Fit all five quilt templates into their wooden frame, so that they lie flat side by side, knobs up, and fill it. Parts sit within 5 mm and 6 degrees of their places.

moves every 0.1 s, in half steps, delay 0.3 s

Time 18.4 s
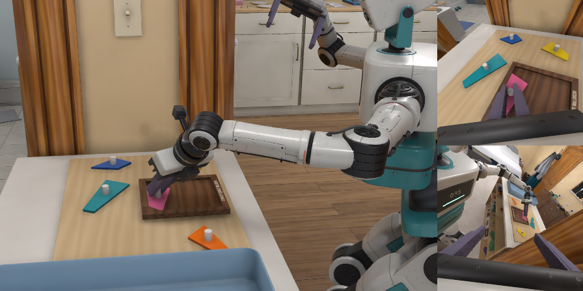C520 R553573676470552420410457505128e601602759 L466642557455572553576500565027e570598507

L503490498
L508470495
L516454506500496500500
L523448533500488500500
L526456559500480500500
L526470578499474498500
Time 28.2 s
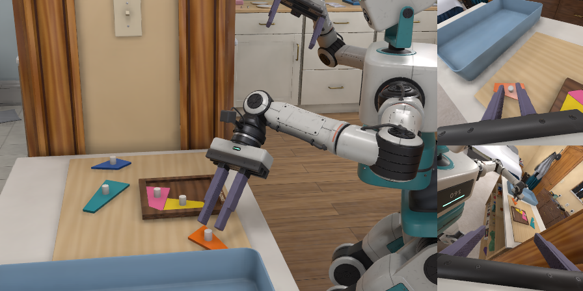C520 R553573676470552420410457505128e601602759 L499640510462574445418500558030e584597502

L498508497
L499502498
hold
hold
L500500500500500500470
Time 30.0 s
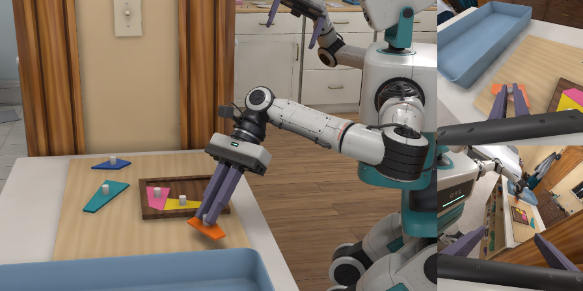C520 R553573676470552420410457505128e601602759 L495636511455575451427500568014e586596501

L482492542500538500500
L482494542501538502500
L483494540501538502500
L484494539500538500500
L484494539500538500500
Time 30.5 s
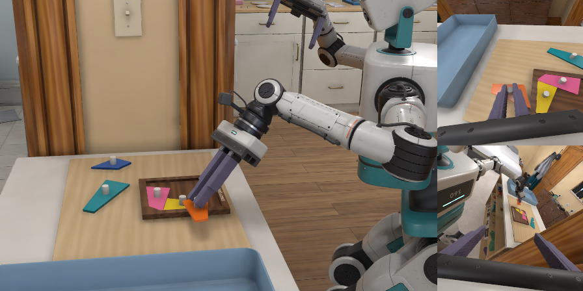C520 R553573676470552420410457505128e601602759 L490632523441575470455500589014e590596500

L484494539500538500500
L486494537500538500500
L489496538501538502500
L489498538501538502500
L489498538500538500500
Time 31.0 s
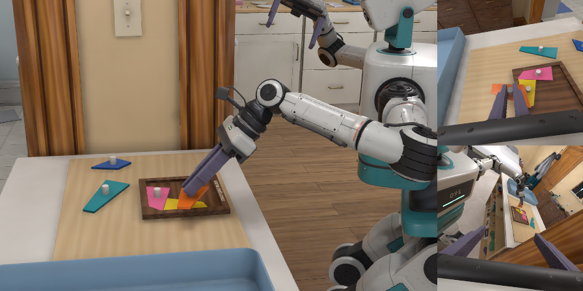C520 R553573676470552420410457505128e601602759 L486631533434575492489501599014e593596500

L487498539500538500500
L489500538500538500500
L490502537500538500500
L490504537500538500500
L489506538500538500500
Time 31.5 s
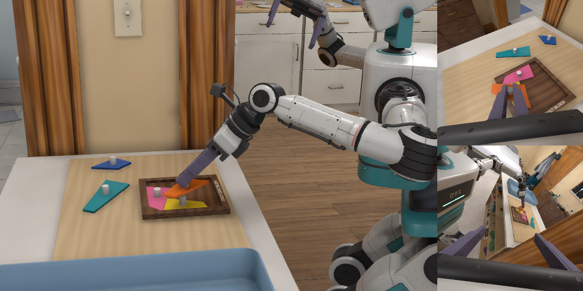C520 R553573676470552420410457505128e601602759 L482630544435574517525500597014e592596500

L490506540500538500500
L492506539500538500500
L492504539500538500500
L490504540500538500500
L491506541500536500500
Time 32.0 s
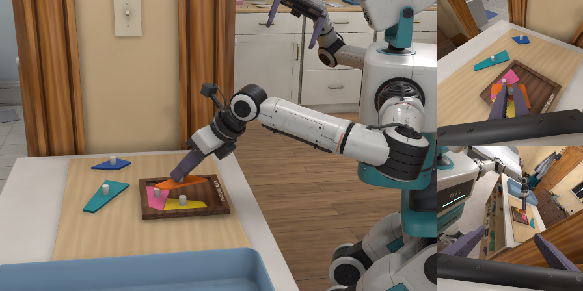C520 R553573676470552420410457505128e601602759 L479631554445574539558500582014e586596501

L491508541500536500500
L490506544500538500500
Re498500501 L490510544498536501500e449498528
L489516543498534501500e452496529
L490520533501526502500
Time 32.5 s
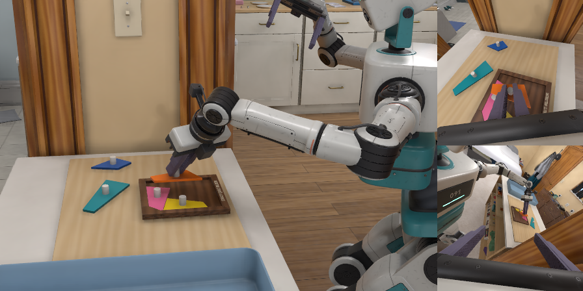C520 R553573676470552420410457505128e601602759 L477633565463574555583500556014e574597506

L496532519500516500500
L498526508500508500500
L499512503
hold
hold
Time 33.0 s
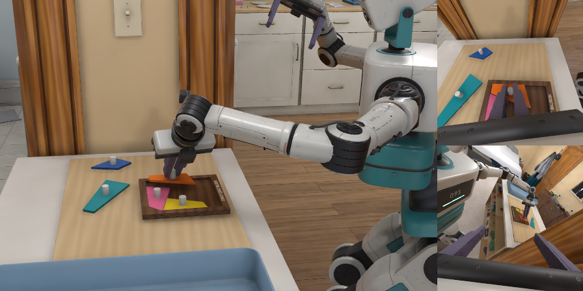C520 R553573676470552420410457505128e601602759 L475639574477575563594500535014e562598512

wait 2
L498500501
L496502500
L496508500
L498512501
L494510502
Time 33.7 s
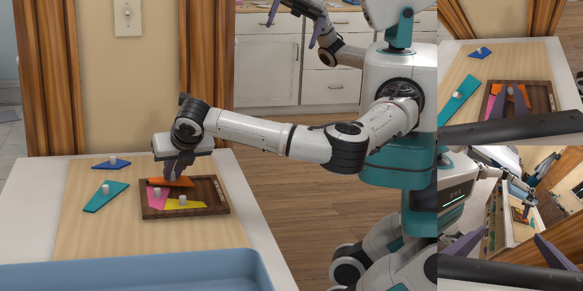C520 R553573676470552420410457505128e601602759 L474639574477574563594500534014e562598512

L491508501
L493506500
hold
hold
L500500500500500500515
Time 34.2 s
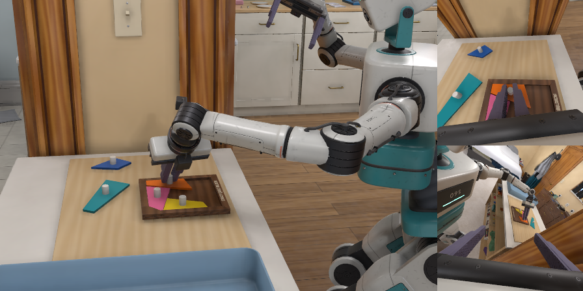C520 R553573676470552420410457505128e601602759 L473642574477574563594500534014e561599513

hold
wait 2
L500498500
L501480494
L497460492
L481450507500494500500
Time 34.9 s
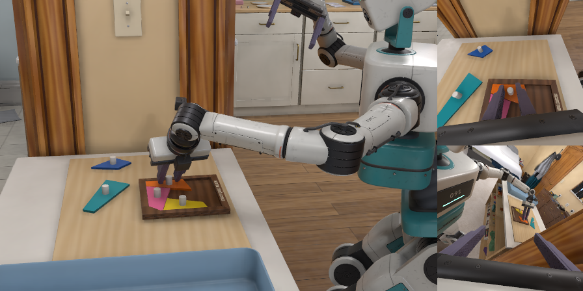C520 R553573676470552420410457505128e601602759 L472642574477574563594500534029e560599514

L458450531500488500500
L440462551501484502500
L430478561501480502500
L426490566501476502500
L427498568502474503500
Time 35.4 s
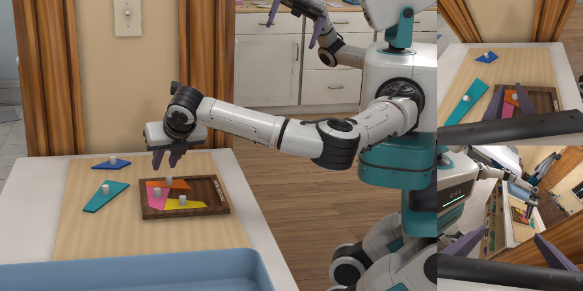C520 R553573676470552420410457505128e601602759 L468632576475574562592500538029e557597516

L427506568502474503500e460490552
L426512566504476502500
L432520560502480503500
L443528551501482502500
L460532538501488502500
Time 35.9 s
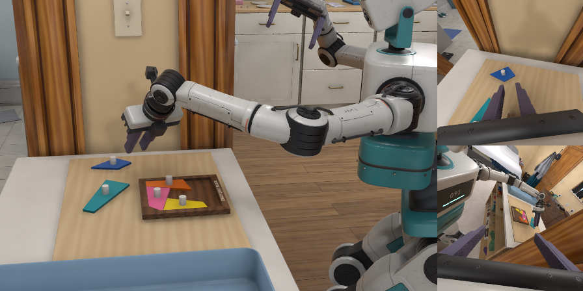C520 R553573676470552420410457505128e601602759 L449630594461573556582500557029e544595530

L476532522501492502500
L488522508
hold
hold
hold
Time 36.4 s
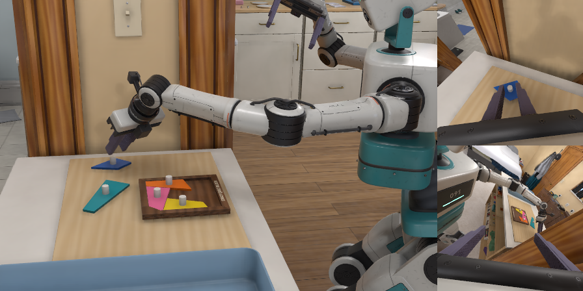C520 R553573676470552420410457505128e601602759 L435637606454572552574499567029e536596543

hold
hold
L498510504
L493518507
L490524511
L489524512
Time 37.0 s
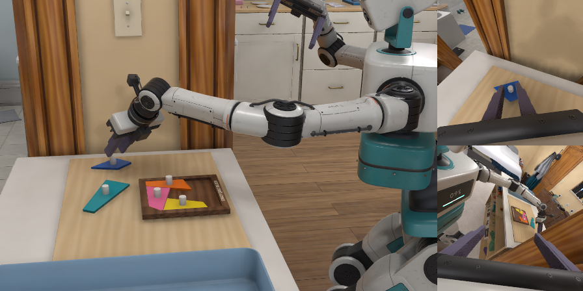C520 R553573676470552420410457505128e601602759 L435638606453572552574500568029e536597544

L492520510
L494516506
hold
L498502501
hold
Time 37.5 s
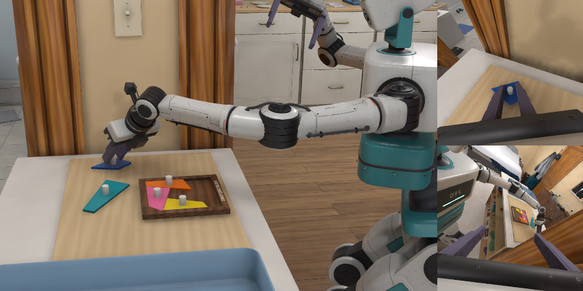C520 R553573676470552420410457505128e601602759 L433644609453572552574500567029e534599547

hold
L500500500500500500470
hold
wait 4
L500496500
L500480500500498500500
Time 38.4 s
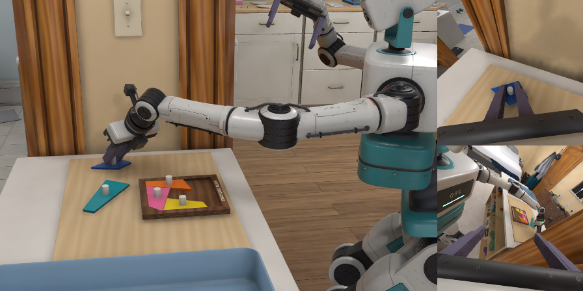C520 R553573676470552420410457505128e601602759 L432644609453572552574500568015e534600548

L501462497498492501500
L509454487498480501500
L516456478500470500500
L524468468502466499500
L528480463502464499500
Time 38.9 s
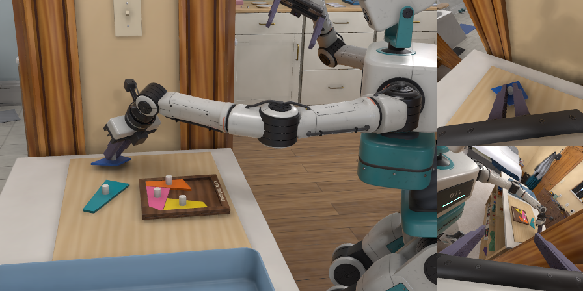C520 R553573676470552420410457505128e601602759 L432640609451572550572500569014e534597547

L530488462500464500500
L531492463499462498500
L529494464501462497500
L527494464502462499500
L527494464500462500500e510484489
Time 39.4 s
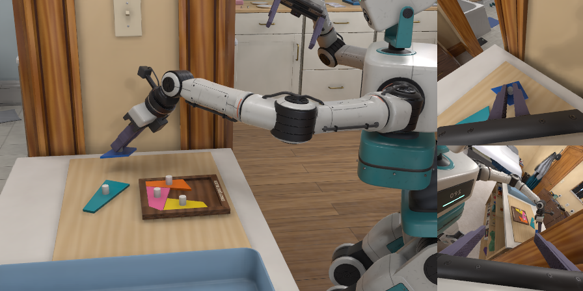C520 R553573676470552420410457505128e601602759 L439632601438571532547501588014e541591535

L528494466500462500500
L529494467499462498500
L528496466501460497500
L529496467500460500500
L529496467500462500500
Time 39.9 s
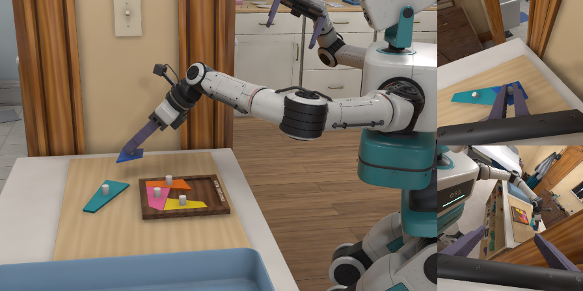C520 R553573676470552420410457505128e601602759 L447630591430571509513500599014e545587530

L529498467499462498500
L531500466499462498500
L531502466500462500500
L532504468500462500500
L533506467499462498500e492488517
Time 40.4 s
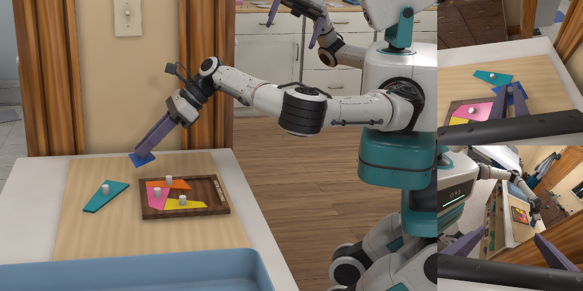C520 R553573676470552420410457505128e601602759 L455629582432572484477500597014e544586532

L533508467499462498500
L533506467500462500500
L535508466500462500500
L537508465499462498500
L539506465499462498500
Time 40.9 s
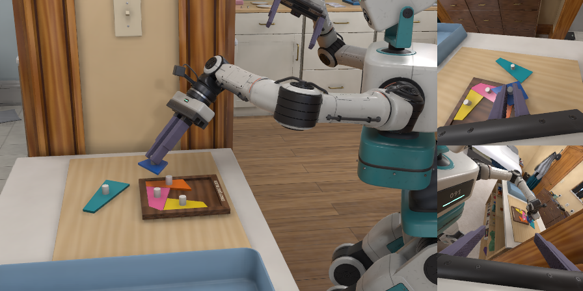C520 R553573676470552420410457505128e601602759 L464630573442572461444500583014e542584535

L541506464500462500500e498488508
L543510463500462500500e502476506
L543512463500464500500e504478502
L541520467499468498500e504484500
L530528476499478498500e500490504
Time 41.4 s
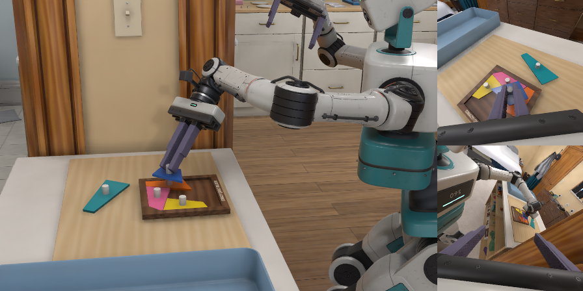C520 R553573676470552420410457505128e601602758 L474632563460572443418500558014e541583538

L516530488500486500500e499492506
L507520496e499496503
hold
hold
hold
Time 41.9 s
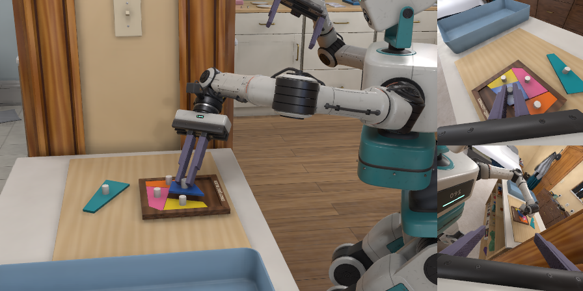C520 R553573676470552420410457505128e601602759 L483638556475571434407500536014e541579538

L497502499
L496504500
L498506501
L500506500
L500506500
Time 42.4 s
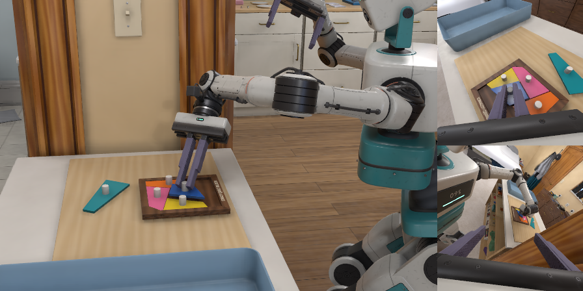C520 R553573676470552420410457505128e601602759 L483640556475572435406500535014e541579538

L500506500
L496506500
L493506500
hold
L497502499
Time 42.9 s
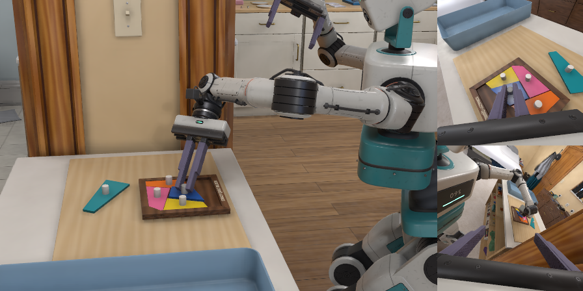C520 R553573676470552420410457505128e601602759 L483641556475572435406500535014e541580539

L500502500
hold
hold
hold
hold
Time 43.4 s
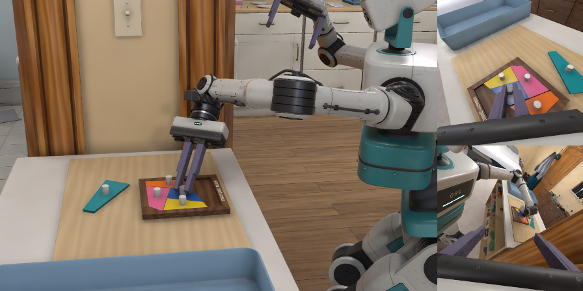C520 R553573676470552420410457505128e601602759 L482642556475572435406500535014e540580539

L500500500500500500515
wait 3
L498496501
L500478507
L498458515500504500500e504470509
L483450518500516500500e510458505
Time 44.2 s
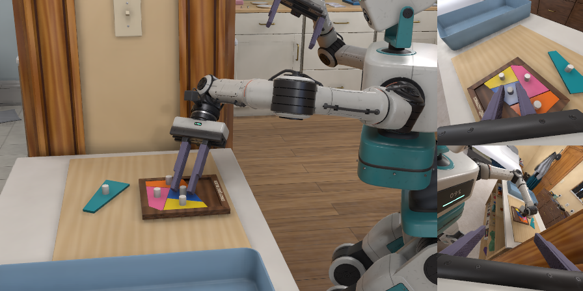C520 R553573676470552420410457505128e601602759 L482642556475572435406500535029e540581539

L465456515500528500500e513470494
L454472510502536499500e514486484
L448482505502538499500
L449490502500538500500
L450494504501538502500
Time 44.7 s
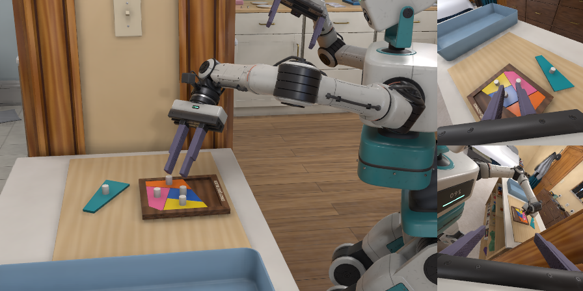C520 R553573676470552420410457505128e601602759 L477632560466572439413500549029e542574540

L453496504501538502500
L454498503500538500500
L456500505500538500500
L456502505500538500500
L456502505500538500500
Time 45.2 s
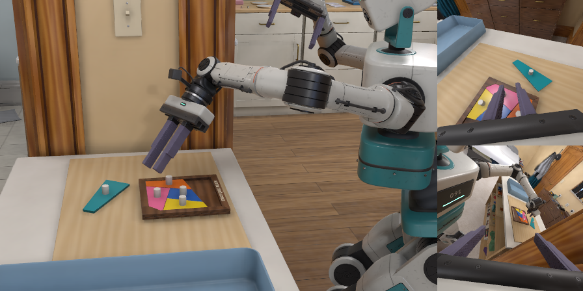C520 R553573676470552420410457505128e601602759 L463630560447572455435500576029e546575533

L456504505500538500500
L456508505503538501500
L453510504503538501500
L453516504500538500500
L458522505500534500500
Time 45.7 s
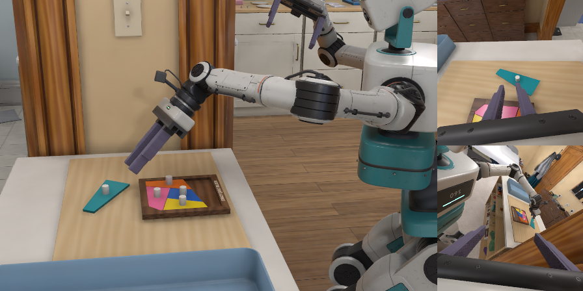C520 R553573676470552420410457505128e601602759 L451631561436573476466501594029e549578527

L469526503500524500500
L478526502501516502500
L488516503
L497506499500502500500
L500500500
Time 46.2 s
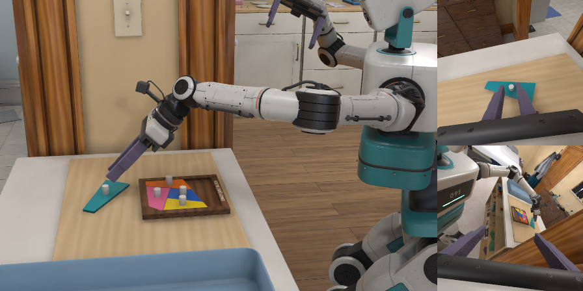C520 R553573676470552420410457505128e601602759 L440636562432573496495500600029e550583525

hold
L500502500
L496510500
L490518499
L486522500
L486524500
